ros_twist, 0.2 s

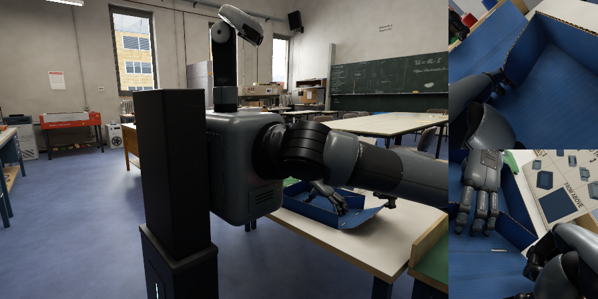R 636 -173 882, 1 3 -100, 58 82 3, 2, tips 16 21 108, 24 36 73, 6 44 75, -13 40 67. L 581 29 799, 1 -1 -100, -6 100 -1, 96, tips 17 37 106, 32 -130 106, 6 -131 107, -21 -131 104. Base. Camera -327 -503 1292, 58 79 -22, 80 -59 -2

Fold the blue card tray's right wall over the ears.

right_twist: {linear: {x: 0.000, y: 0.009, z: 0.007}, angular: {x: 0.01, y: -0.02, z: 0.00}}
right_gripper: {position: 0.001}
right_thumb: {thumb_x: 0.000, thumb_y: 0.000, thumb_z: 0.000}
right_index: {index_x: 0.000, index_y: 0.000, index_z: 0.000}
right_middle: {middle_x: 0.000, middle_y: 0.000, middle_z: 0.000}
right_ring: {ring_x: 0.000, ring_y: 0.000, ring_z: 0.000}
left_twist: {linear: {x: 0.000, y: 0.000, z: 0.000}, angular: {x: 0.00, y: 0.00, z: 0.00}}
left_gripper: {position: 0.096}
left_thumb: {thumb_x: 0.000, thumb_y: 0.000, thumb_z: 0.000}
left_index: {index_x: 0.000, index_y: 0.000, index_z: 0.000}
left_middle: {middle_x: 0.000, middle_y: 0.000, middle_z: 0.000}
left_ring: {ring_x: 0.000, ring_y: 0.000, ring_z: 0.000}
cmd_vel: {linear: {x: 0.000, y: 0.000}, angular: {z: 0.00}}
